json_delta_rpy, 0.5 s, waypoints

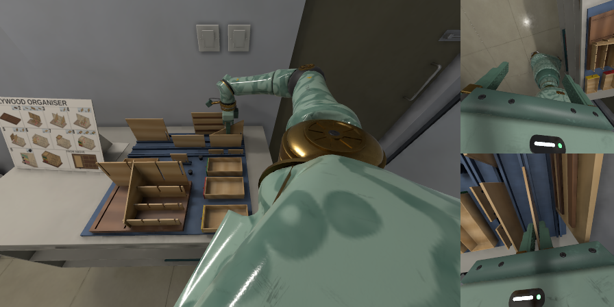R 404 -598 83, 0 0 -100, 49 -87 0, 10. L 402 219 361, 0 0 -100, 0 -100 0, 110. Base. Head -62 46. Camera 109 -71 543, 33 -61 -72, -88 -48 0

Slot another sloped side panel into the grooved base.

{"right": {"position": {"x": 0.6, "y": -0.2, "z": 17.8}, "grip": 0.00}, "left": {"position": {"x": 0.3, "y": 0.2, "z": -0.2}}, "base": {"forward": -0.2, "left": -0.1, "turn_left": 0.0}}
